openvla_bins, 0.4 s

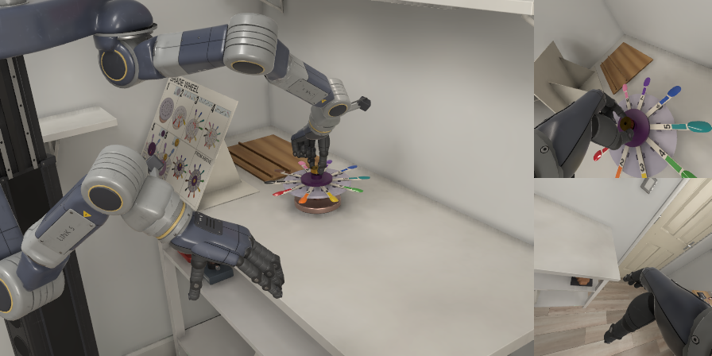R -47 155 862, 15 86 49, 99 -16 -2, 96, tips 15 -12 123, 21 106 124, 4 106 125, -13 107 122, -28 104 102. L 123 -28 1506, 7 91 40, 43 34 -83, 12, tips 17 -28 124, 16 -66 126, 7 -44 70, -10 -42 62, -22 -41 56. Base. Camera 1496, -7 -91 -41

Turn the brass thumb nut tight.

128 128 128 128 128 128 255 128 128 128 128 128 128 128 128 128 128 128 128 128 128 128 128 128 128 128 128 128 0 123 125 128 133 130 128 128 128 128 128 128 128 128 128 128 128 128 128
